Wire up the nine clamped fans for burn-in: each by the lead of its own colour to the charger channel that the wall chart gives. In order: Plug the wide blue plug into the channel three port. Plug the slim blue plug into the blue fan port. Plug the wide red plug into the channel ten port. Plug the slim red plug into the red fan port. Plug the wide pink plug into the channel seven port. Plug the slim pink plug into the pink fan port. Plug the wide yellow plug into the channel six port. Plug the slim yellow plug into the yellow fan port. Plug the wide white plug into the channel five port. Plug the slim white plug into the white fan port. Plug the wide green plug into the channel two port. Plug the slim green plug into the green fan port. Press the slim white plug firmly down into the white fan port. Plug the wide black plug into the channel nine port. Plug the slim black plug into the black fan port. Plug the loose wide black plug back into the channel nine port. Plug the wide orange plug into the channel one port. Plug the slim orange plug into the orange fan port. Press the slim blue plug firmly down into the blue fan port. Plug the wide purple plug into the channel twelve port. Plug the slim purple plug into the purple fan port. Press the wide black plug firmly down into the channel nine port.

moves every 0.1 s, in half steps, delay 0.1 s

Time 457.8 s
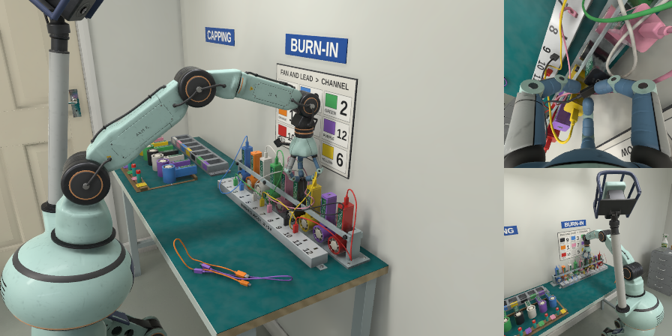C521 R538627553501600498585500553024t500480632i517509631m483510632e458546525

Rt500502500i500500502m501499500
Rt500505500i501501501m504497500
R501506499
Rt500504500m504498500
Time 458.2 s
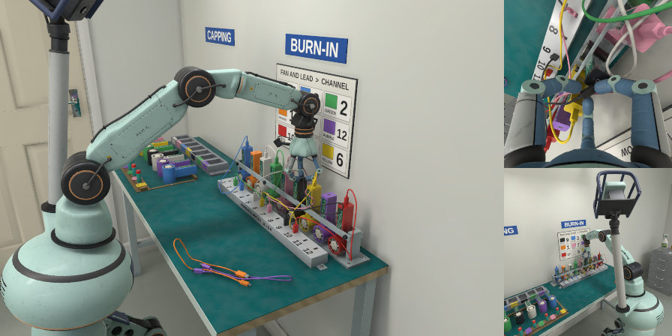C521 R538627553501600498585500553021t500482632i517510632m484509632e458546525

Rt500504500m504498500
Rt500499500m501500500
Rt500501499i497499500m503498498
Rt500504497i494497498m506496496
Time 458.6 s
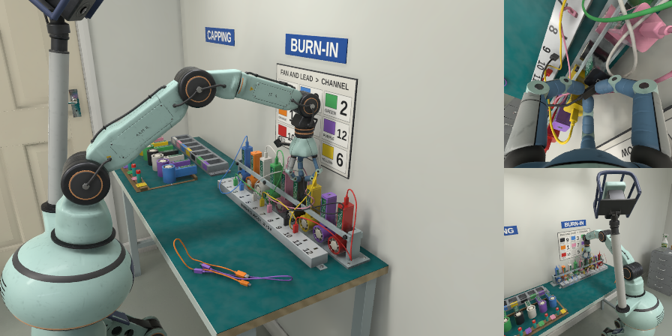C521 R538627553501600498585500553017t500485633i517510631m487508633e459546525

Rt500505497i493496497m507496495
R499498499i494497498
R499490499i496498499m505497497
R500478500
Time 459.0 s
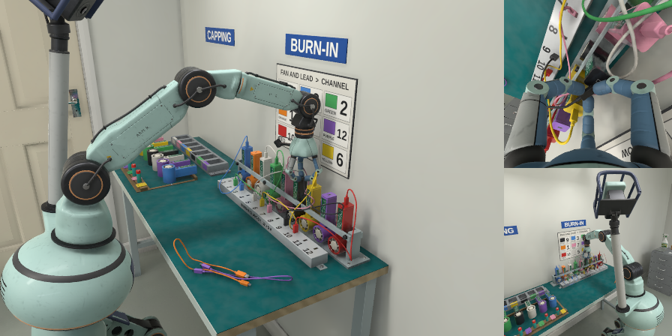C521 R538627553501600498585501553014t500486632i514508630m489508632e459546525

R500468500t500503499i498499499m503497498
R500464500
R500466500
R500478500
